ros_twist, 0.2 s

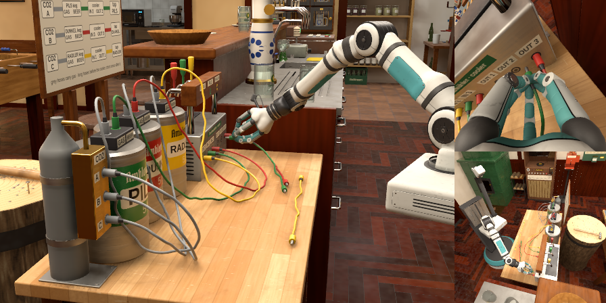R 841 -134 80, 76 32 -57, -52 -23 -82, 9, tips 0 -8 146, 10 -2 147, 10 11 145, -11 11 145, -10 -2 146. Base. Camera -221 1430 547, 56 -79 -27, -82 -58 0

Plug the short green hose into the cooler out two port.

twist: {linear: {x: -0.001, y: 0.002, z: 0.001}, angular: {x: 0.00, y: 0.00, z: 0.00}}
gripper: {position: 0.000}
thumb: {thumb_x: 0.000, thumb_y: 0.000, thumb_z: 0.000}
index: {index_x: 0.000, index_y: 0.000, index_z: 0.000}
middle: {middle_x: 0.000, middle_y: 0.000, middle_z: 0.000}
ring: {ring_x: 0.000, ring_y: 0.000, ring_z: 0.000}
little: {little_x: 0.000, little_y: 0.000, little_z: 0.000}
cmd_vel: {linear: {x: 0.011, y: -0.011}, angular: {z: 0.00}}
